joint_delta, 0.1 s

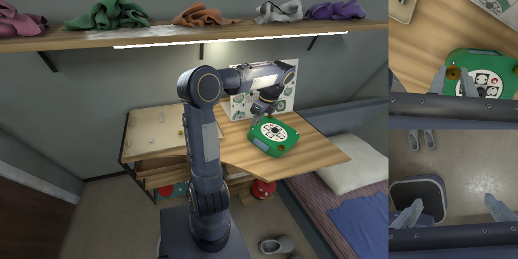R joints -12 -5 -24 109 -23 72 -5, 328 -348 842, 0 0 -100, 0 -100 0, 110. L joints 94 9 77 87 -28 85 99, 356 450 893, 0 0 -100, 91 42 0, 24. Torso joints 296. Base. Head 78 47. Camera -13 78 1309, 14 67 -73, 98 -20 0

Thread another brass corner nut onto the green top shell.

L494507492518493480508476 B500500500 E500500
